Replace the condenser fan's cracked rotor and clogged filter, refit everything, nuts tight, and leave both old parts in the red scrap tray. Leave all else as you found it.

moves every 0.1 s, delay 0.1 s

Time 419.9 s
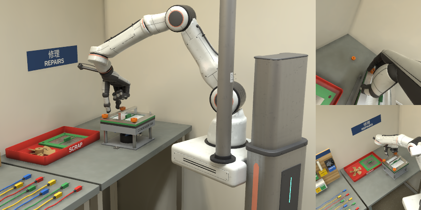C513 R445619731500600500544500590036t521526677i522604678m509562605r486557594l469555585e521513658

R521500500i499503501
R521500491
R517501484i498499500
R508501479i498495499
R499500477i499493499
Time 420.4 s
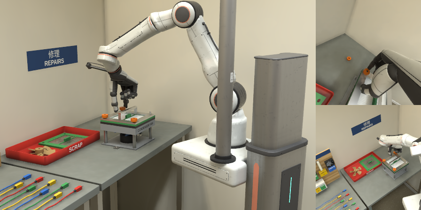C513 R453619729500600501544500590041t521526677i521614679m509562605r486557594l469555585e527509654

R490500481i501490499
R482500488i502489499
R479499498i503490500
R478499508
R487500515i501499500
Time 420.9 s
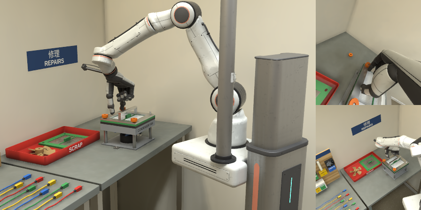C513 R447619722500600501545499589036t521526677i521604677m509562605r486557594l469555585e524511654

R496500518i500503500
R505498518i500504500
R513498515
R519499508
R520500501i499503500
